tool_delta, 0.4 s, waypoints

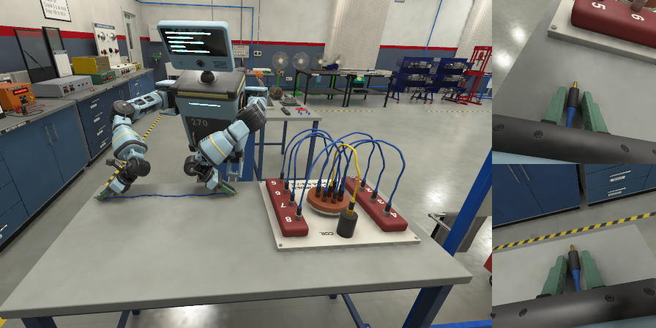R -584 588 872, -78 61 -9, -11 0 99, 26. L -46 588 933, 77 63 9, 11 0 -99, 26. Base. Camera 604, 1 44 90, 100 -3 0

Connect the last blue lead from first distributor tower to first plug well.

R500500500500500500474 L500500500500500500474
